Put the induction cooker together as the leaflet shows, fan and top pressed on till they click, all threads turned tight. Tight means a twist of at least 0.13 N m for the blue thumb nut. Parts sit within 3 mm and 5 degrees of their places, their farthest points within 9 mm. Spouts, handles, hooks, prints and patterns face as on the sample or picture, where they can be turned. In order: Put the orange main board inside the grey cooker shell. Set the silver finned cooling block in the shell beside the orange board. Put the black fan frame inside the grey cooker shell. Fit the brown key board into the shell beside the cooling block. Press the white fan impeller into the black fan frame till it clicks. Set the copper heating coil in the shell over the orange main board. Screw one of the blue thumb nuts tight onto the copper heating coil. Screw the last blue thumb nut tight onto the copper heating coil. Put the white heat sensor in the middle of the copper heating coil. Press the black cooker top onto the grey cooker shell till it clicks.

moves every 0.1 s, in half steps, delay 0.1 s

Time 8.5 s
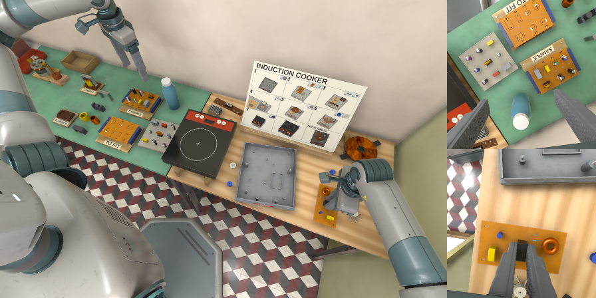C561 R582690304500600501534499594015e580614218 L419641411499600499427500568094e335587395

R400450568500492500500e495474581 L628564505502488498492e615476547
R386470578500490500500e491482598 L630566506502486498500e623486546
R378484583500490500500e486488607 L630568506500486498491
R373494586500488500500e480494618 L632568506500486498500
R373496588500488500500 L632566506502488498500
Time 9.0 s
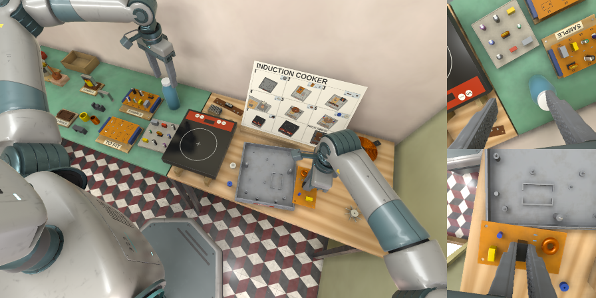C561 R563683319500600500529500596015e579609233 L444654412499600500421499562077e357581403

R373498588500488500500 L632566506502488498500
R376502586500490502500 L630568504502488498500
R382512581500490502500 L626574505502488498500
R393524573502492502500 L618584504502488498500
R411544559502492500500 L602598504502490498500e618542510
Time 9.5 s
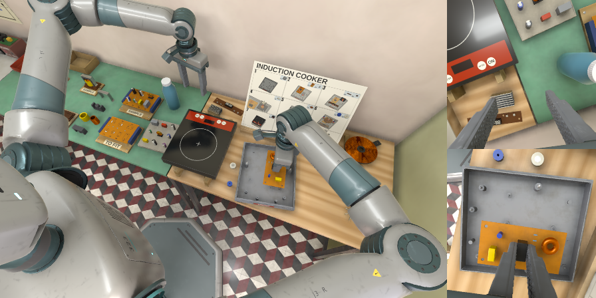C561 R539684336500600499522501598015e573609256 L469668413499600500417499555077e384581408

R433558543 L583608505502492498500e600548507
R459556526 L561606502502494498500
R480546513 L539596503
R492528503 L520572501
L510550499
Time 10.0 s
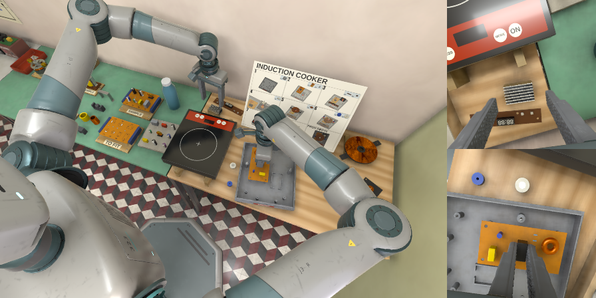C561 R529694344500600500519500598015e568615269 L483688414499600500414499551077e403590409

L504528497
hold
hold
hold
hold
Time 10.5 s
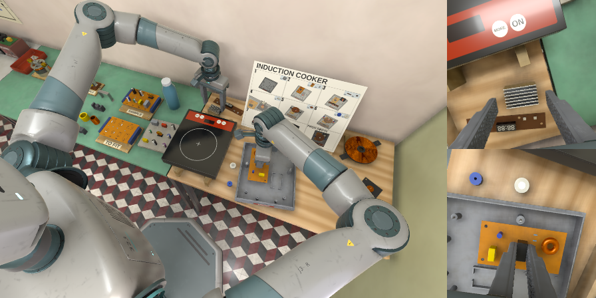C561 R528695344500600500519500598015e568616269 L484693414500600500414500551077e405594410

hold
hold
L500496498
R501498496 L499494496
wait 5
R498500500500498502500
R498502500
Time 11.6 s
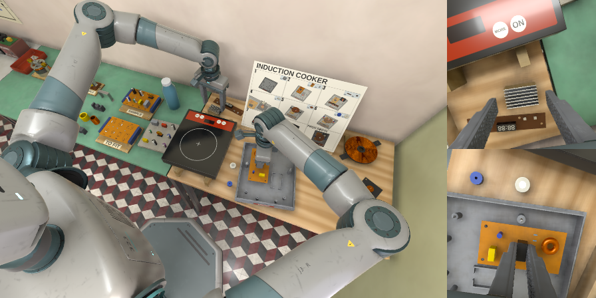C561 R529695344500600500519500598015e568616269 L484693414500600500414500551077e405594410

R498506500
R500510498500500500500
R500512498
R500512498
R500512498
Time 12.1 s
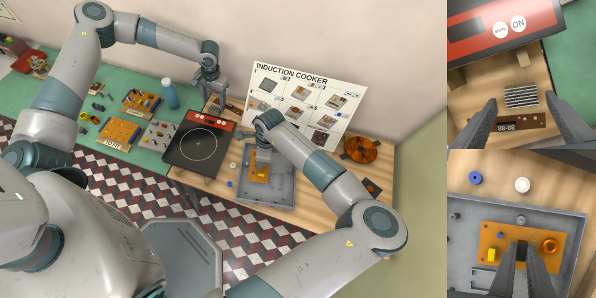C561 R529697344500600500518500598015e568618269 L484693414500600500414500551077e405594410

R500510498
hold
hold
R500502498
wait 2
R500498498
R500498498500500500500
hold
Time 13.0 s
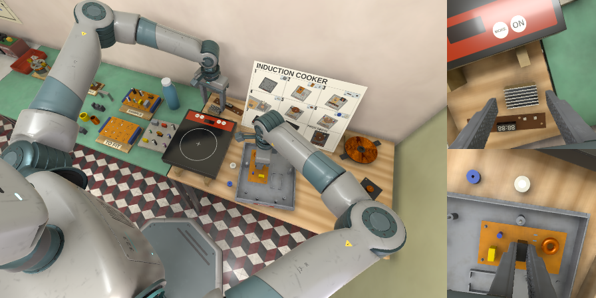C561 R529698344500600500518500598015e568619269 L484693414500600500414500551077e405594409

hold
R500498498500500500514
hold
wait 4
L500504498
L500512500500498500500
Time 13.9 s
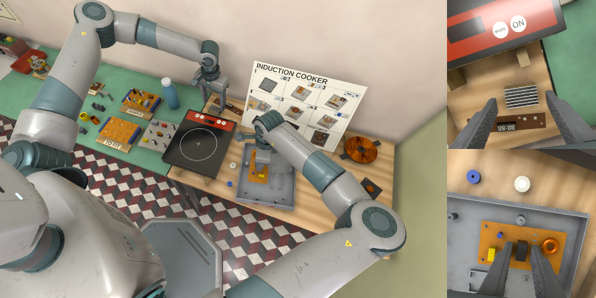C561 R529698344500600500518500598029e568619269 L484693414500600500414500551077e405594410

L500526500
L500536500
L500536498
L500528498
L500516498
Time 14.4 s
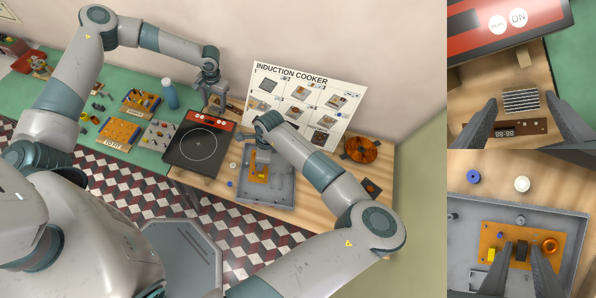C561 R529698344500600500518500598029e568619269 L484699414500600500413500550077e406597410

hold
hold
L500498498500500500472
hold
L500498498
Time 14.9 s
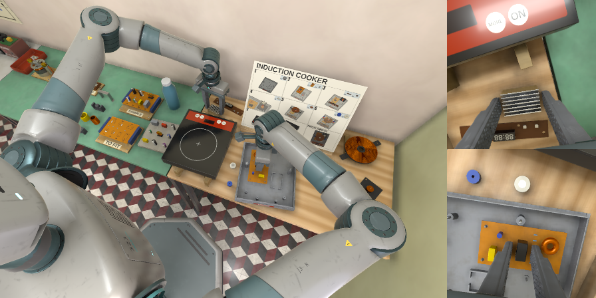C561 R529698344500600500518500598029e568619269 L484700414500600500413500550056e406598410

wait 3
R500492498 L500488498
R504484497 L500476498
R517470494500506500500 L500452498
R539460489500514500500 L501430496e495464495
R572462480500526500500 L505410489500504500500e495454493
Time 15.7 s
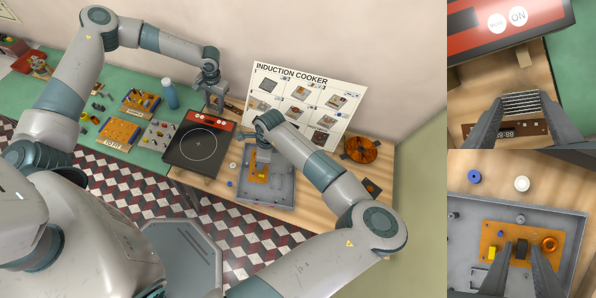C561 R529697344500600500519500598029e568618269 L484698414500600500413500550057e405597410

R603470474500536500503 L510398483500506500500e501448490
R625482469500542500500 L518394469500512500500e511450488
R637490467500546500500 L531396457500516500500e520450485
R639494465500548500500 L544408437500524500500e538454483
R640496465500548498504 L556424420500532500500e554462481
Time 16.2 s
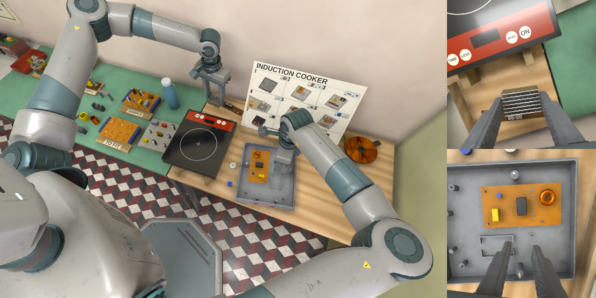C561 R548691339499600500540500592032e573615258 L487680411500600500416500554057e405587408

R640498465500548498500 L567446402500540500500e574472478
R641498467500548498503 L576468391500546500500e587482474
R641498467500548498500 L583484384500548500500e597490471
R641498467500548498500 L584494379500548500500e603498468
R641498467500548498500 L584496379500550500500e606502463
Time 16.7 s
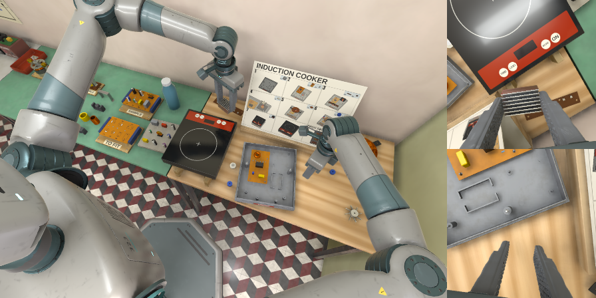C561 R575691332499600500568501574039e576614248 L499669393500600500433500574057e417580403

R640498465500548498505 L584498379500550500500e607504459
R640498465500548498500 L584498379500550500500e605508455
R639498467502548498500 L584498379500550498500e608510449
R637500467502546498500 L584498379500550498500e607512443
R633502470502546498500 L584498379500550498500e608514437
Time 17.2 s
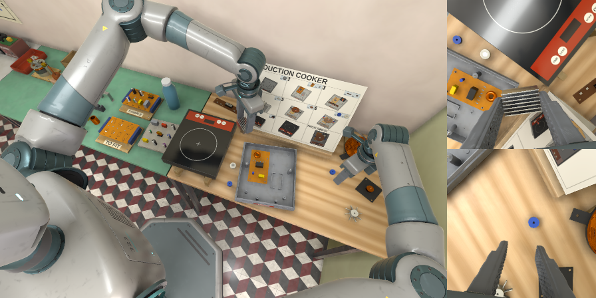C561 R603691325499600499588501548044e577615245 L516669369499600501461499592057e438580395

R617506472500540498500 L584498379498550500500e604516433
R600510476500534498500 L582502380498548500500e605520427
R568516483499524496500 L579510384498546500500
R543516490499516496500 L574524391500544498500
R520512495 L566542404500540498500
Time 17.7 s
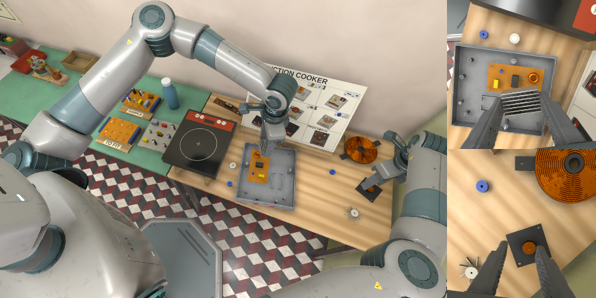C561 R626693320499600500597501523044e575617251 L532670345499600500494500600057e458583381

L554560420500534498500
L540576442500524498500e555558456
L529586458500518498500e544560466
L517588474e531560478
L508582485e524558485
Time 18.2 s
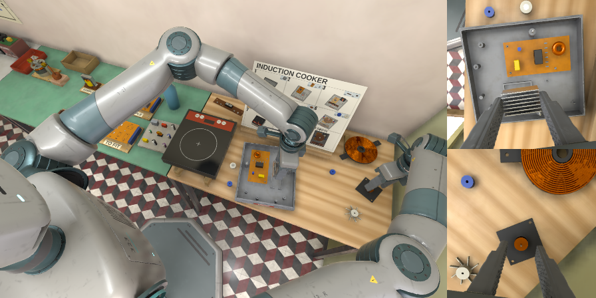C561 R629695319500600500598500520044e574618253 L543682330499600500516500599057e471592370

L503568492e517548490
L500548498
hold
L498510500
L498502500
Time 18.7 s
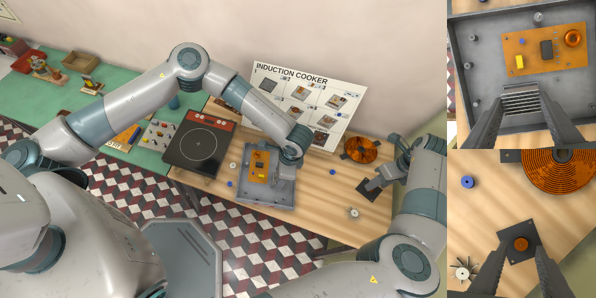C561 R629695319500600500598500520044e574618253 L544695328500600500518500598057e474600368

hold
L498498500500502500500
hold
hold
hold
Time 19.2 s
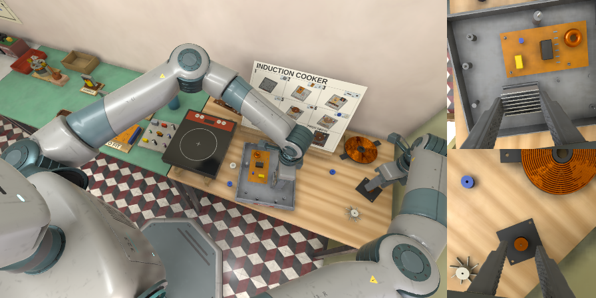C561 R629695319500600500598500520044e574618253 L544695328500600500519500598057e474601368

hold
hold
R494496499 L496498501
R494496501 L494498501
hold
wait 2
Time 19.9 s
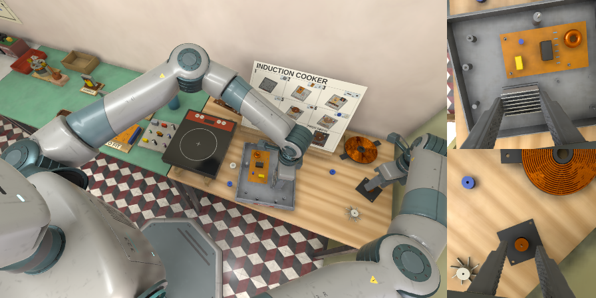C561 R629695319500600500598500520044e574618253 L544695328500600500519500598057e474601368

R496496499
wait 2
L498498500
L500500502
L502504502500498498500
L500506500
L498510500
L498510498
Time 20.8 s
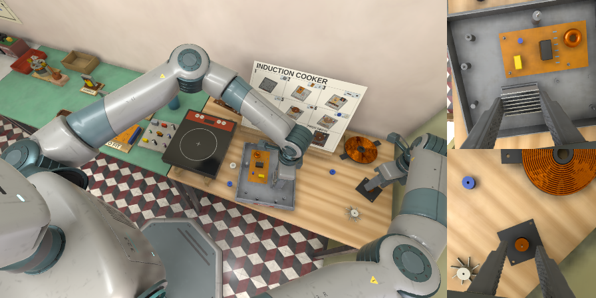C561 R628695319500600500598500520044e575618253 L544696328500600500518500598057e474601369

L498512500
L498512500
L498498500
hold
hold
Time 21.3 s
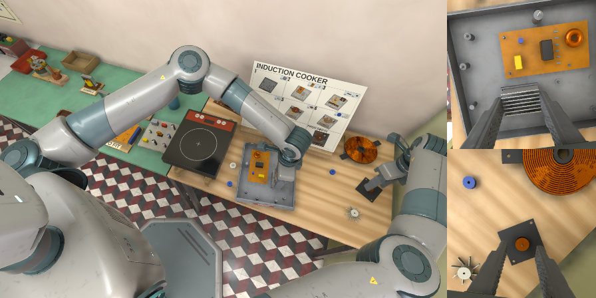C561 R628695319500600500598500520044e574618253 L544697328500600501518499598057e474602368

hold
hold
hold
hold
L498496498500502500500
L497496496
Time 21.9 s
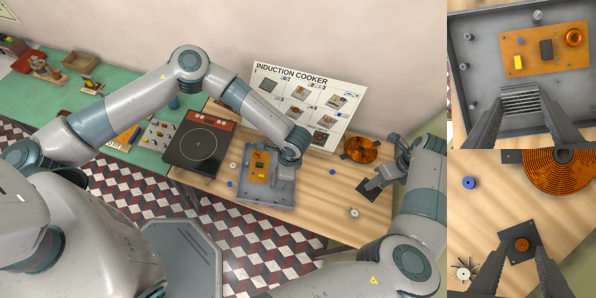C561 R628695319500600500598500520044e575618253 L544697328500600500518500598057e474602369

L497498496
L498502498
L498506500
L498508500
L498512500
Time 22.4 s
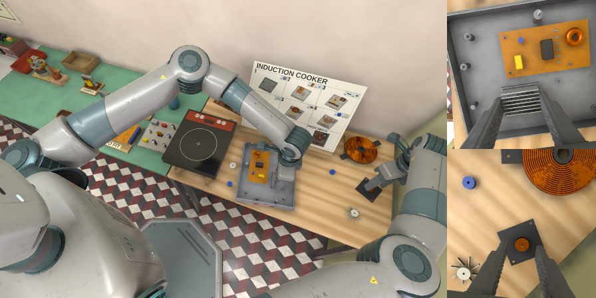C561 R628695319500600500598500520044e575618253 L544697328500600500519500598057e474602369

L498510500
L498506500500500500500
hold
L498498500
hold
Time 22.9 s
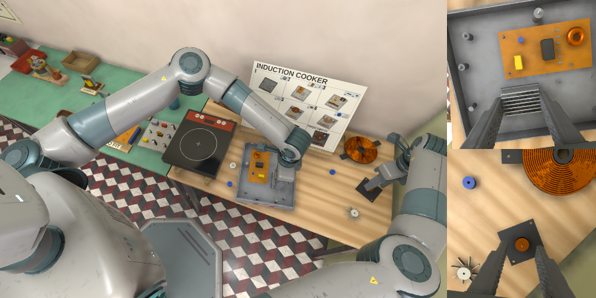C561 R628695319500600500598500520044e575618253 L544698328500600500519500598057e474603368

hold
hold
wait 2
L498498500500500500514
hold
hold
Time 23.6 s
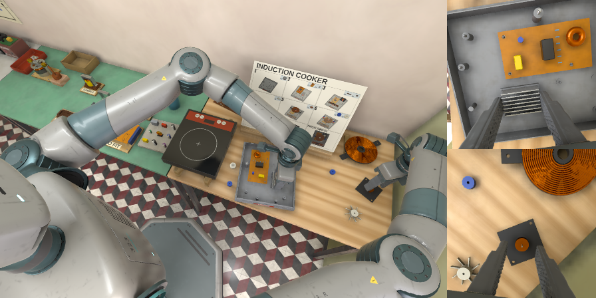C561 R628695319500600500598500520044e575618253 L545698328500600500519500598071e474603368

L496498499
hold
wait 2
R496504499
R496512499
R496528499
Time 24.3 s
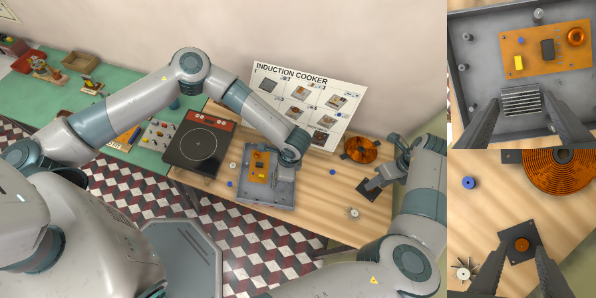C561 R628695319500600500598500520044e575618253 L544698328500600500519500598071e474603368

R498538498
R498540498
R498532498
hold
hold
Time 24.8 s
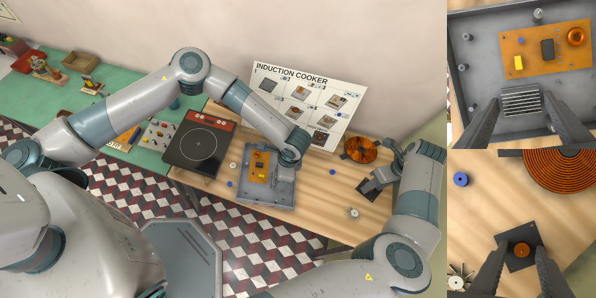C561 R629702319500600500598500520044e574622254 L544698328500600500519500598071e474603368

hold
R496498499500500500472
hold
hold
hold
